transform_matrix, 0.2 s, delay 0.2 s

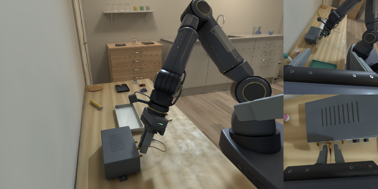R 472 -191 45, 42 13 -90, -4 -99 -16, 17. L 376 112 332, 2 -83 -56, -99 -8 8, 110. Camera 606 258 431, -27 -88 -39, -95 30 -3
right matrix: 0.906 -0.043 0.421 0.472 -0.105 -0.986 0.126 -0.191 0.409 -0.158 -0.899 0.045; gripper: 0.017
left matrix: 0.112 -0.993 0.021 0.376 -0.553 -0.080 -0.829 0.112 0.826 0.081 -0.558 0.332; gripper: 0.110

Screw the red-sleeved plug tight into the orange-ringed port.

right matrix: 0.917 -0.038 0.397 0.473 0.145 -0.896 -0.421 -0.190 0.372 0.443 -0.816 0.046
left matrix: 0.112 -0.994 0.021 0.376 -0.553 -0.080 -0.830 0.112 0.826 0.081 -0.558 0.332
